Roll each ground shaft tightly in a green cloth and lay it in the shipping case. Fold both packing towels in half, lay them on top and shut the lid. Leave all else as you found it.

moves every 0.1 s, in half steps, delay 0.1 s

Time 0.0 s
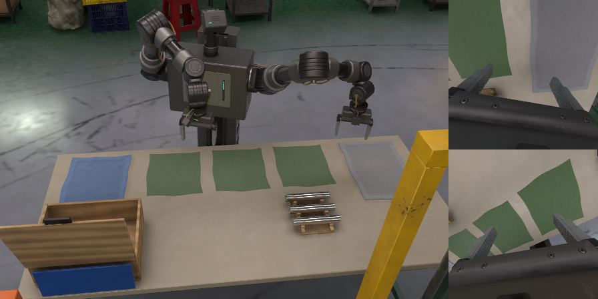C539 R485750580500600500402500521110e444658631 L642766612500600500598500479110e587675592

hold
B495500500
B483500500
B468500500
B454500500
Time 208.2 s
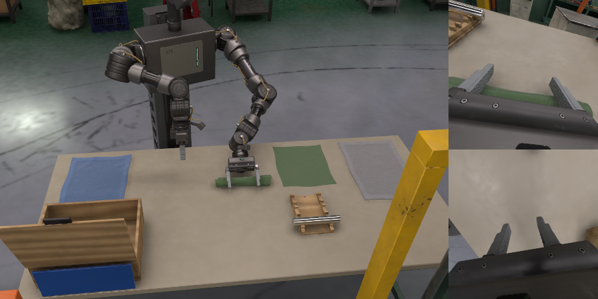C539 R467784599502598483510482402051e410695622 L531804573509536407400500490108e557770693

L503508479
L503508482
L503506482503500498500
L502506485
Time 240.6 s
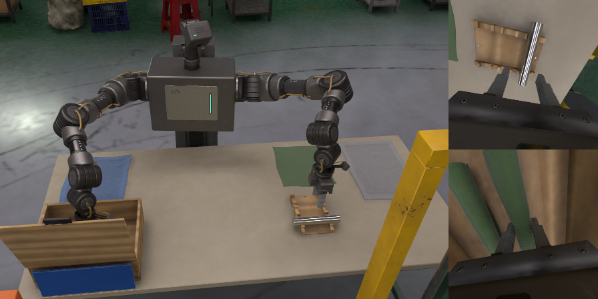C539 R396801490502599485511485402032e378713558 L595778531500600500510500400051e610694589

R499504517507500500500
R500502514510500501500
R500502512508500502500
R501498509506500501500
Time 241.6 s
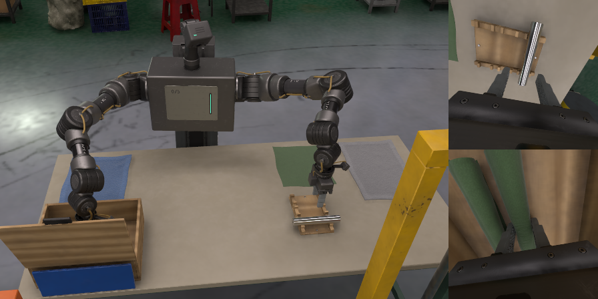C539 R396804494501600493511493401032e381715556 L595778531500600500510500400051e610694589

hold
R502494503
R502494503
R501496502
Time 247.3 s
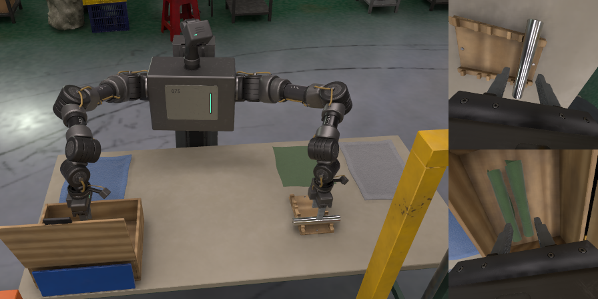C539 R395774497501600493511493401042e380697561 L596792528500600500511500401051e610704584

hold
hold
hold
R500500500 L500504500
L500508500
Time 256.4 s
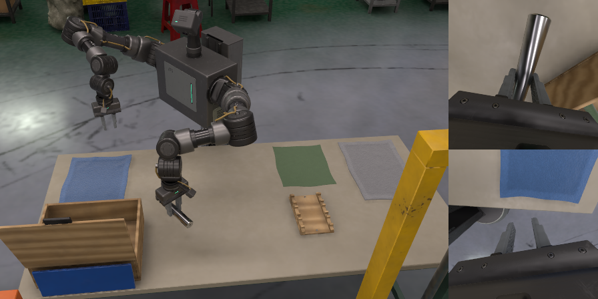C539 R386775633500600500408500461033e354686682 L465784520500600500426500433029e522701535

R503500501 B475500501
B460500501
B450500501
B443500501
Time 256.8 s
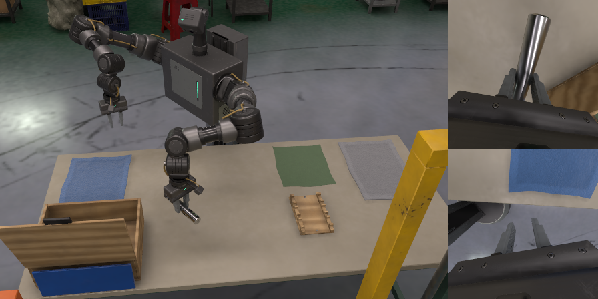C539 R395775640500600501408501461033e361686688 L474785528501600501427501432029e529701542

B441500501
B444500500
B450500500
B461500500
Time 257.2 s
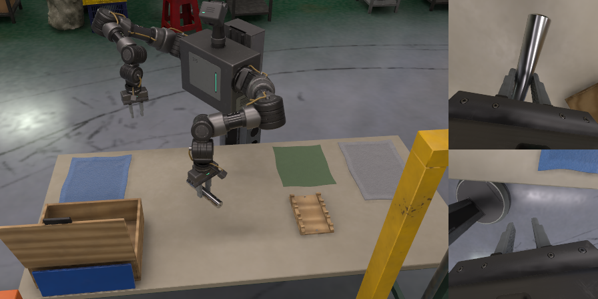C539 R414775658500600500408500461033e379686705 L493785546500600500427500432029e548701559

B473500500
B489500500
B498500503
B499500510
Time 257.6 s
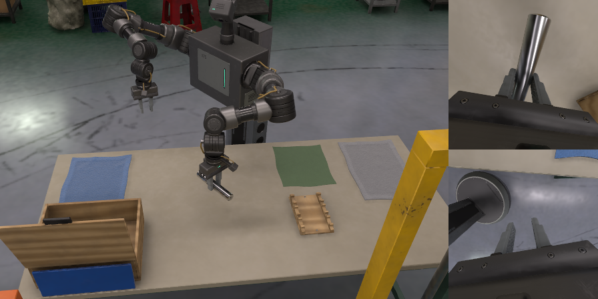C539 R421774665499600500408499461033e388686713 L501784553500600500427500432029e557701567

B497500519
B496500528
L509488506 B494500536
R503498501 B493500543
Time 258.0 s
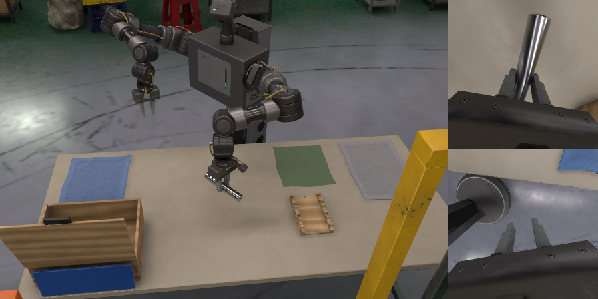C539 R425775659500600500411500455033e389686707 L512784552500600500431501427029e565701570

R500500500500498500500 L500494500 B492500551
B492500556
B490500562
R502498503 B489500568
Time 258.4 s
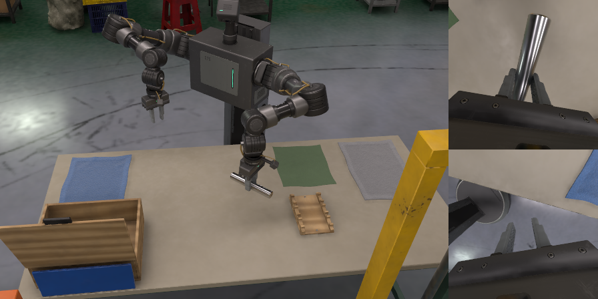C539 R438775647500600500419500441033e394686691 L540785555500600501444501417029e589701581

L502492503 B488499574
L502492503 B488499577
B488499579
R501498502 B487499581
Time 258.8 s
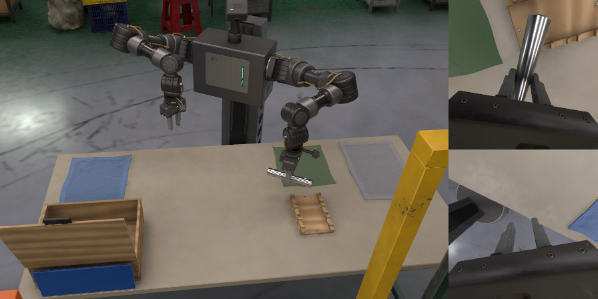C539 R459775635500600500435500424033e406686668 L579785568500600501463501407029e620701603

B487499583
B487499585
B487499584
L499492503 B487499582
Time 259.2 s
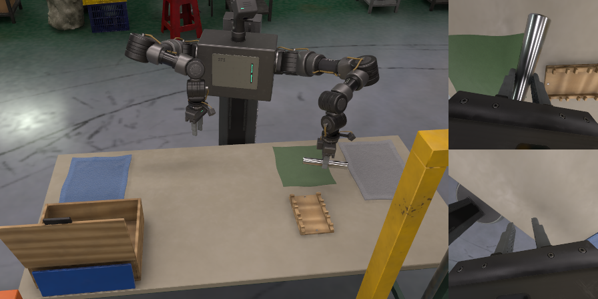C539 R485775626500600500455500411033e426686646 L617785591500600501487501401029e648701635

R497500502 B487499581
B488499578
B488499572
B489499568
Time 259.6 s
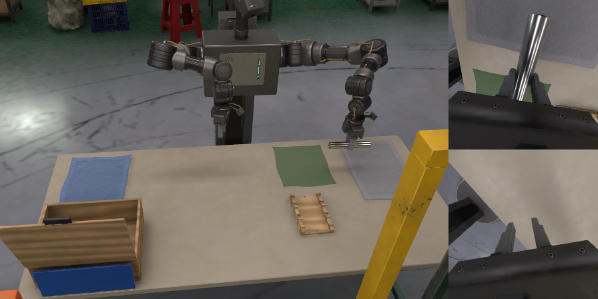C539 R511775624500600500478500403033e449686629 L648785622500600500511500401029e668701672

B490499562
B491499557
L497492499 B492500550
B493500542
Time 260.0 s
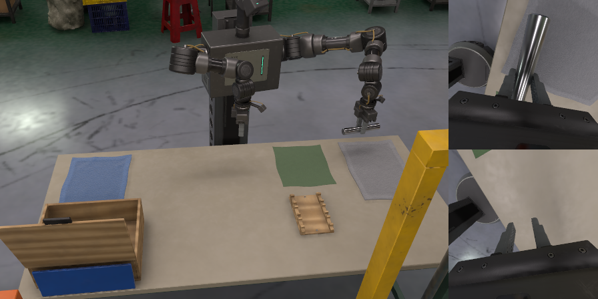C539 R530775628500600500496500400033e470686621 L666785650500600500529501404029e677701705

R494500499 L496492498 B494500536
B496500529
L496492498 B497500520
B498500511
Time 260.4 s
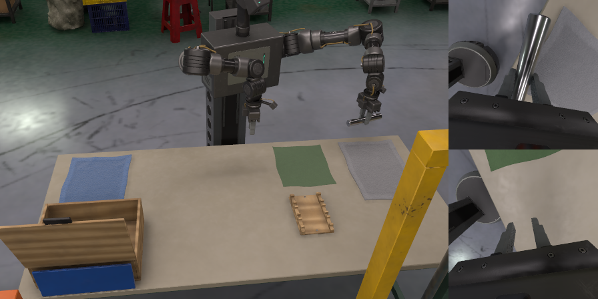C539 R541775631500600500506500400033e483686617 L674785667500600500539500408029e679701724

R496500500 L495492496
hold
hold
hold
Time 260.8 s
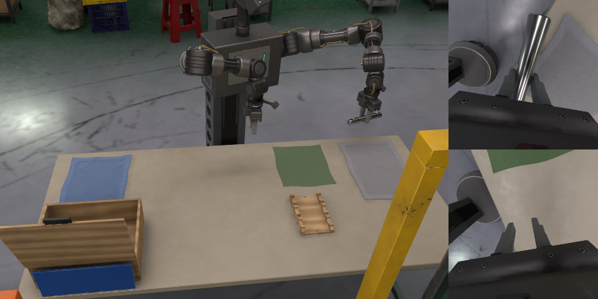C539 R542775631500600500507500400033e485686617 L674784668500600500540501408029e679701727

hold
L492492498
R498500501 L486494493500502500500e494490490
R501502502 L475494487e489484483
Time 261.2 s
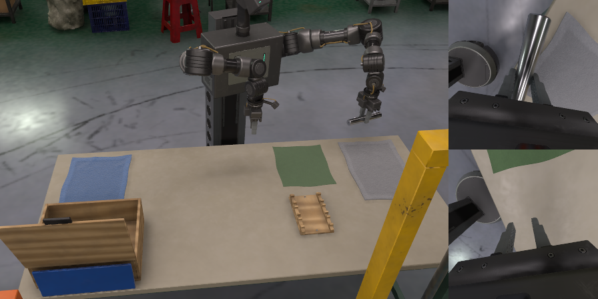C539 R542775631500600500507500400033e485686617 L673785668499600500540501408029e679701727

R501504502 L469494482500504500500e486482478
R502504503 L460496478500506500500e484486472
R504506502 L451496472499506498500e485494465
R507506503 L441498467499506498500e480492458
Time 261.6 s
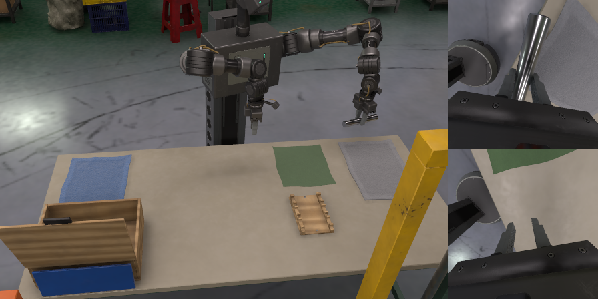C539 R542775631500600500507500400033e485686617 L667785664499600501537501407029e676699722

R507508503500498500500 L433500462500508500500e475492450
R505508504 L427502456500510500500e471494443
R505508504 L423500454500510500500e467496441
R508508505 L420500454498508501500e463496438
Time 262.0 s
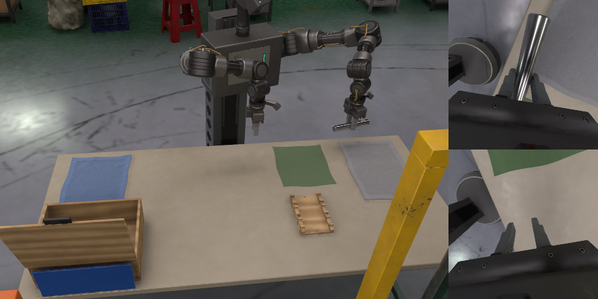C539 R544777632500600500508500400033e488687617 L654787656500600500532500405029e672698712

R508510505 L420500454498508501500e461498439
R508508505 L423500454500510500500e456498438
R508508505 L423502454500510500500e453500437
R508508505499498498500 L422500452500510500500e450500440
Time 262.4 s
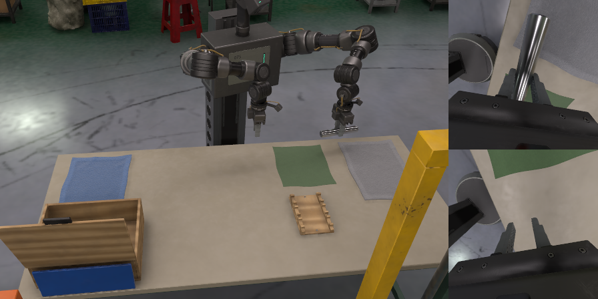C539 R546779632500600500508500400033e490688617 L639789646500600501526501403029e664698700

R508508505 L420500454497508499500e449502442
R508510505 L424500456499508498500e446502445
R509508506 L423500454500510500500e441502445
R509508506 L423502454500510500500e437502445
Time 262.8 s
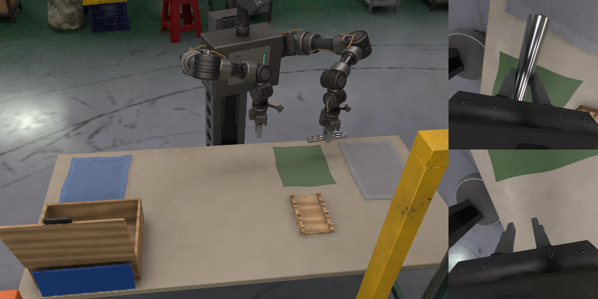C539 R548781633500600500509500400033e492690616 L623790636500600500520500402029e654699688

R508508505500498500500 L423502454498510501500e437504450
R508508505 L427506456498508501500e437508453
R508508505 L435512461500508500500e440514458
R508506505 L445520466499506498500e447520462
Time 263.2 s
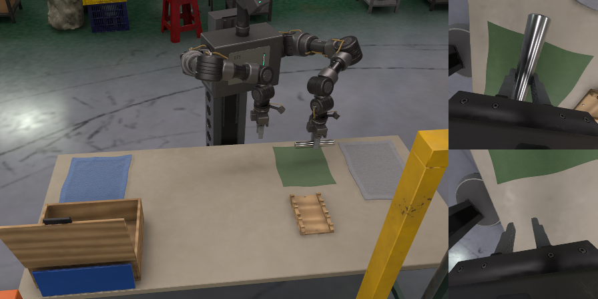C539 R549783634500600500510500400033e495691616 L608793627500600500513500401029e641701677

R507504503 L456524471e456522469
R505504504 L468526480498502501500e465520475
R503504505 L476522485
R502502503 L485514491
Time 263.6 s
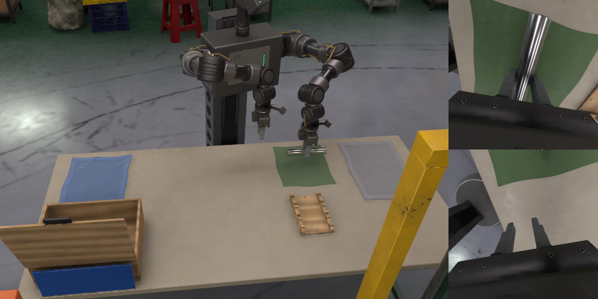C539 R551784634500600500510500400033e496692616 L600799622500600500511500401029e632706670

R501500502 L488506493
L493500497
hold
hold
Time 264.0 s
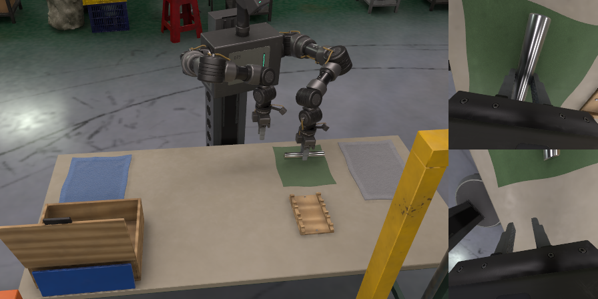C539 R551785634500600500510500400033e497692616 L598801620500600500511500401029e630708668

L501492502
hold
hold
L498496501
L498500501
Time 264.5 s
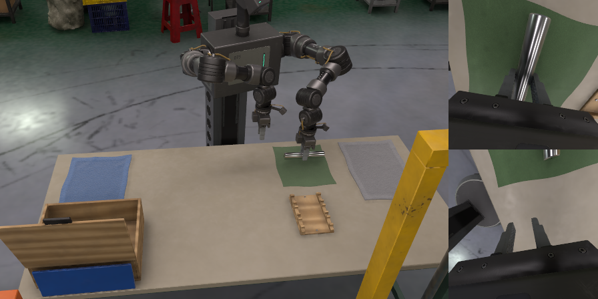C539 R551784634500600500510500400033e497692616 L598801620500600500511500401029e630708668

L498506501
L498508501501502497500
L498512501
L498512501
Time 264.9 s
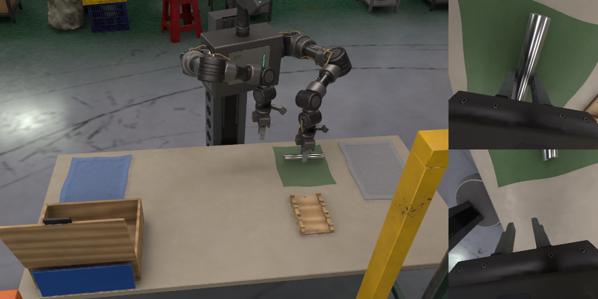C539 R551784634500600500510500400033e497692616 L598804620500600500510500401029e629710668

L498510501
L498506501
L498504501
L498500501
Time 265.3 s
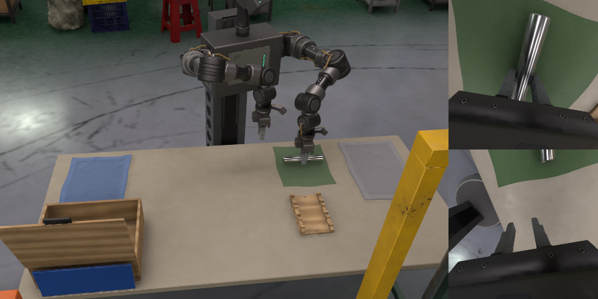C539 R551784634500600500510500400033e497692616 L598807620501600500510500400029e628712667

L498496501
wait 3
L498494501
L498496501
hold
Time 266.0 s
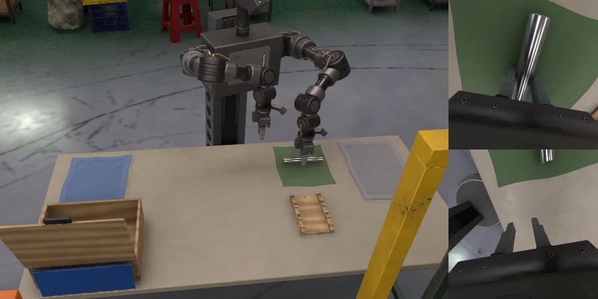C539 R551784634500600500510500400033e497692616 L598808620501600500510500400029e628713667

L501496502
hold
L498496501
L498496501
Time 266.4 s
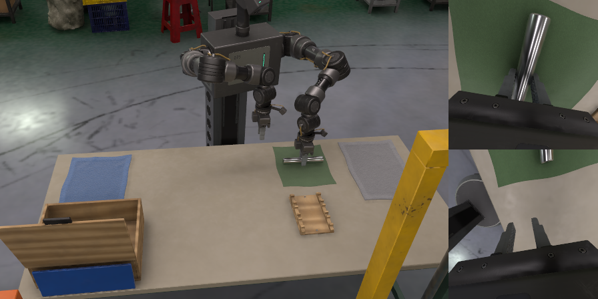C539 R551784634500600500510500400033e497692616 L598809620501600500510500400029e628713667

L498496501
L501496502
hold
L498498501
L498498501
hold
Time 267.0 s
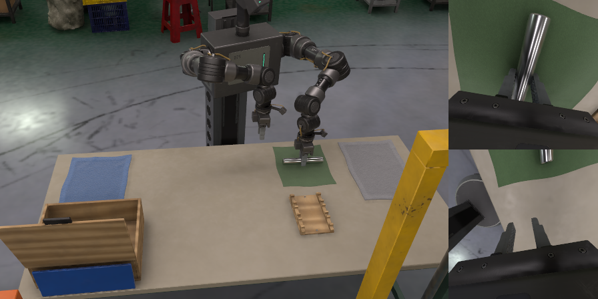C539 R551784634500600500510500400033e497692616 L598809620501600500510500400029e628714667

hold
hold
L500494500
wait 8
L498498501500500500510
L498498501500500500504
hold
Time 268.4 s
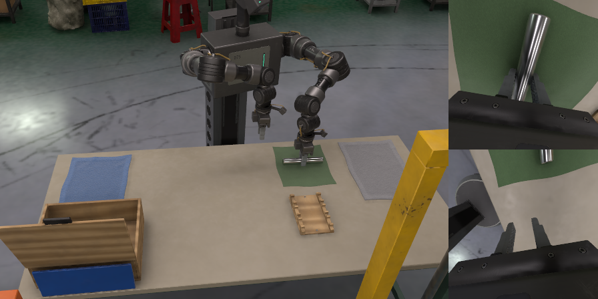C539 R551784634500600500510500400033e497692616 L598809620500600500510500400030e628714667

L501500502
L501502502500500500506
hold
hold
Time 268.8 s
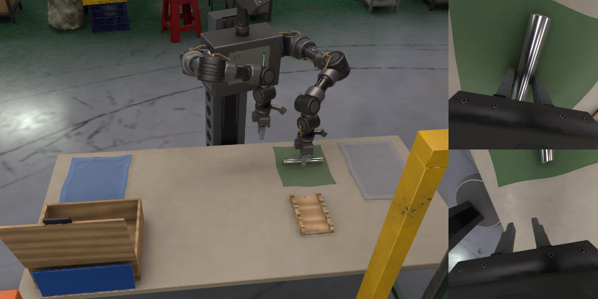C539 R551784634500600500510500400033e497692616 L598809620501600500510500400039e628714667

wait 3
L500498500
L500494500
L500484500
L501474502
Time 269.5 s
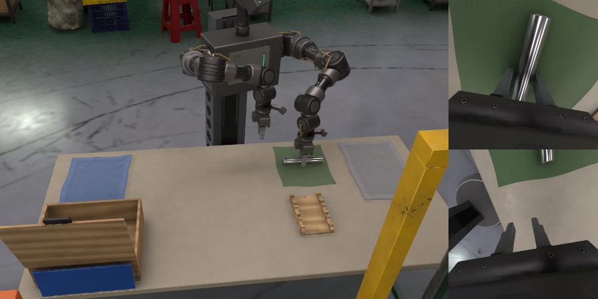C539 R551784634500600500510500400033e497692616 L598809620501600500510500400039e628714667

L502462503
L504454507
R504502502 L512460519
R512506504 L521476536
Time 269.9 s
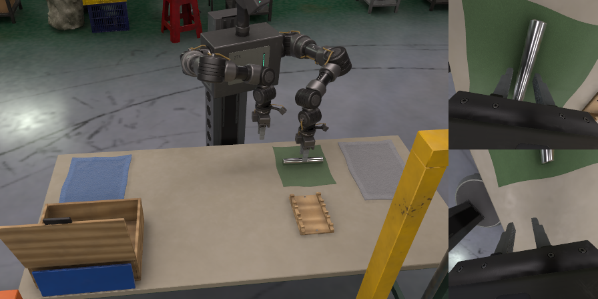C539 R551784634500600500510500400033e497692616 L598801621501600500510500400039e629709668

R524512508 L531492552
R536518512 L536498556
R546526516 L535502558500500500493
R557532518 L534502557
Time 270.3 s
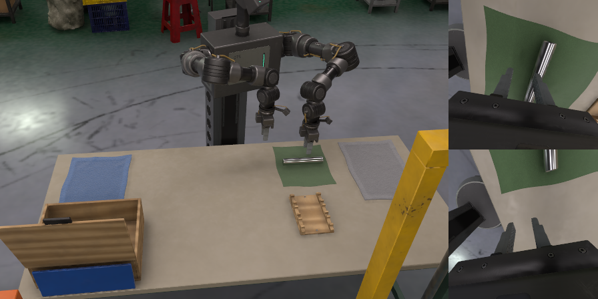C539 R556787636500600500510500400033e502694617 L604799631501600500510500400039e639706674

R566538522 L532504558e546492535
R574542524 L534506557
R572548523 L530514550
R562552520 L522528538501498502500
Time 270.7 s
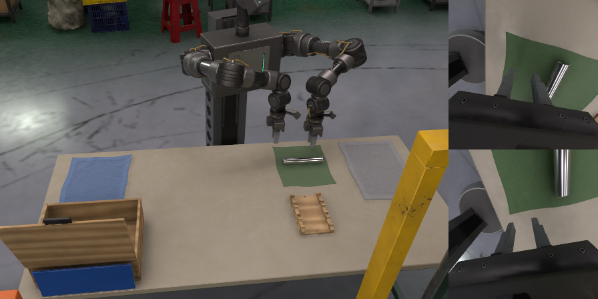C539 R570795641500600500510500400033e515700621 L611800642501600499510499400032e648705681

R545554514500498500500e550538518 L512538523
R523552507e530534509 L504540510
R507546503e512528500 L501532502
R498534501 L498524501
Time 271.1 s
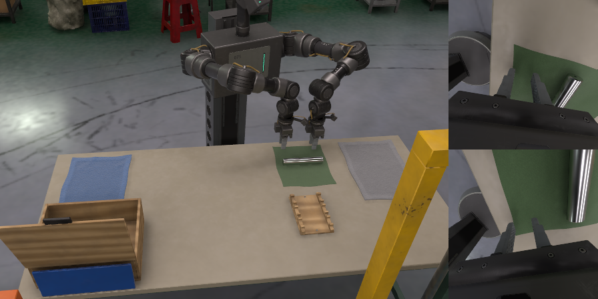C539 R578806643499600500511500401033e526708624 L613807646500600500511500401032e653709683

R500520500 L500514500
R500508500
R500502500
hold
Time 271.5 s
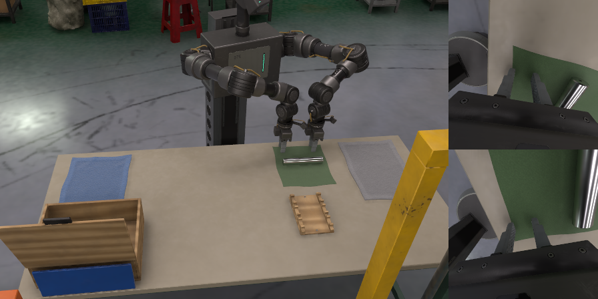C539 R578809643500600500511500401033e527712624 L613810646500600500511500401032e653712682

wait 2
R500504500 L499504498
R500506500 L499508498
R500510500 L500510500
R500510500 L500510500
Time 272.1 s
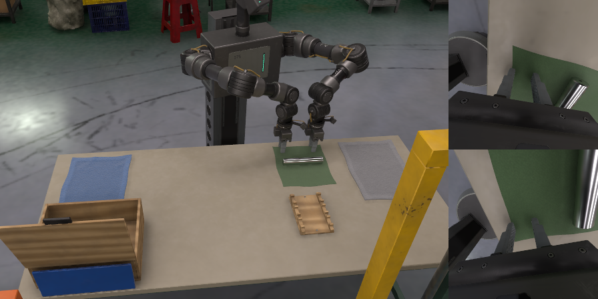C539 R577810643500600500511500401033e527712624 L613810646500600500511500401032e653712682

R500508500 L500508500
R500510500500500500497
R500508500500500500490 L500506500
R501506497500500500493 L501506497500500500494
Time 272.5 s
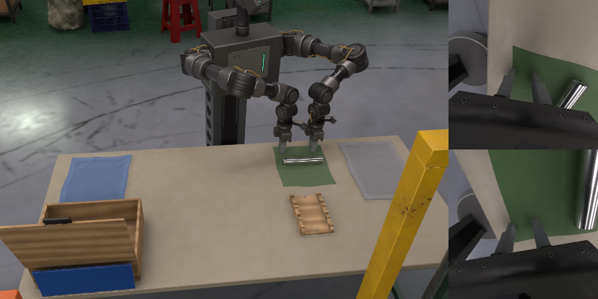C539 R577811643500600500511500401031e527713624 L613810646500600500511500401032e653712682

R500506493 L500506496
R499506491500500500497 L500506493500500500490
R500504493500500500497 L500506493
R500504493500500500492 L503504493500500500496
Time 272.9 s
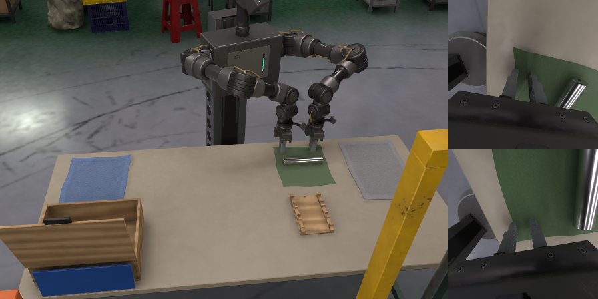C539 R578811643500600500511500401025e526713624 L613810645500600500510500401022e652713682

R500506493 L503506493
R499506491500500500490 L503506493500500500496
R499506491 L500506493
R499504491498500501497 L500506493500500500496
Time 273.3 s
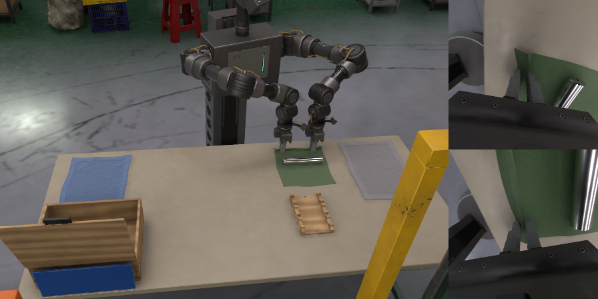C539 R578811642500600500511500401013e526713623 L613810644500600500511500401014e652713682

R501506490 L500506493
R501506490500500500495 L502506492500500500495
R501506490500500500495 L502506492500500500495
R499506491 L502506492
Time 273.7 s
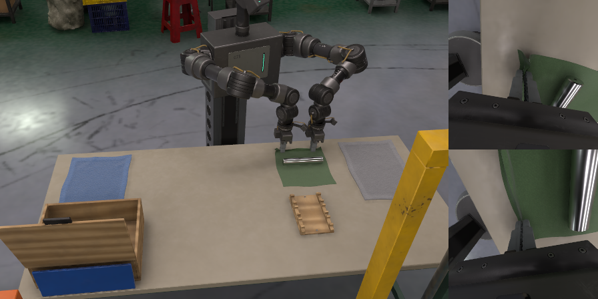C539 R578811641500600500511500401002e526713623 L613810643500600500511500401006e652713681

hold
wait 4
R498502494 L502502496
R498498489 L501498494
R499492484501502502500 L502490492
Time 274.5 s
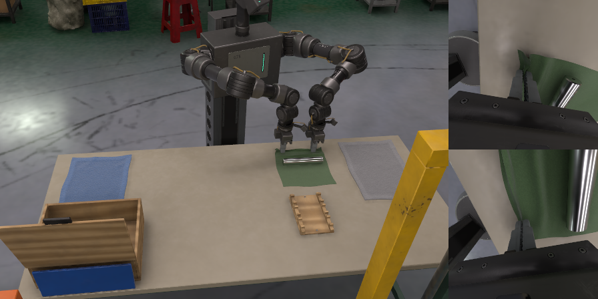C539 R578811640500600500511500401002e526713623 L614810642500600500511500401006e651713681

R499484484 L502482489
R499476484 L501474487
R499472484 L503472486
R501472483 L502472485
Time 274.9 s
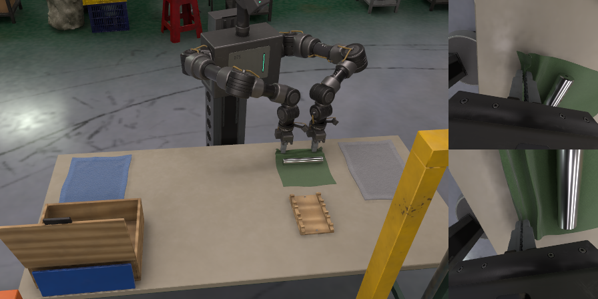C539 R578808637500600501510501401002e525711623 L614807640500600500511500401006e651711681

R501472483 L503472482
R503472482 L503474482
R502474480 L503476479
R502476477 L502478477
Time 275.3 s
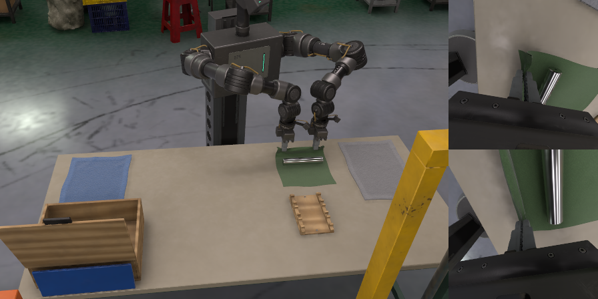C539 R578802633500600501510501401002e523708623 L614802637500600500511500401006e649708680

R501478476 L503480475
R502482473 L503482475
R501486471 L503486472
R502488470 L502488470
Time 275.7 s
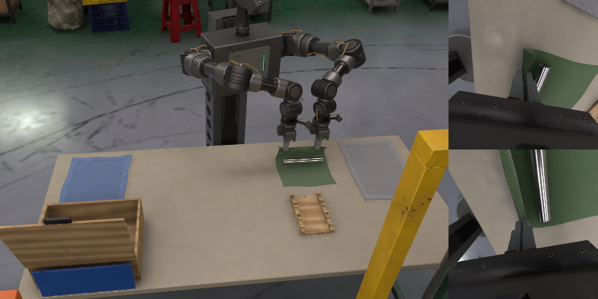C539 R579798628500600501510501401002e522705623 L615798632500600501511501401006e647705679

R502490470 L504492469
R503494467 L504494469
R503498467 L504500469
R501504468 L504506469
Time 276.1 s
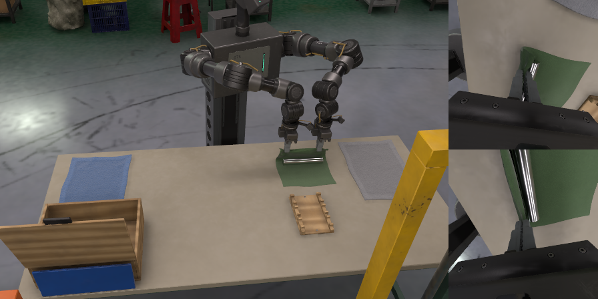C539 R580796622500600501510501401002e522704623 L615796626500600501511501401006e643705676

R502508470 L504510469
R502514470 L503512472
R502516470 L504516473
R501520476e509508504 L504520476497500499500
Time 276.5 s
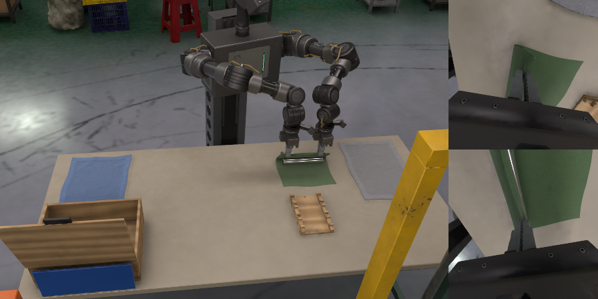C539 R580797616500600501510501401002e523706623 L616797620500600501511501401006e638707673

R502524480e508512502 L502522480
R500524486 L502524485
R500524488 L502522489
R500518493 L501518494
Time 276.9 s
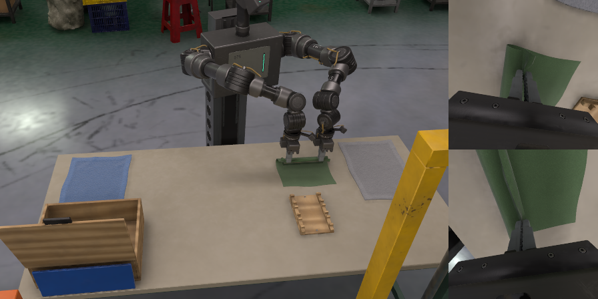C539 R581802612500600501510501401002e524709623 L616802616500600500511500401006e635711671

R499514498 L501514497
R500508500
hold
hold
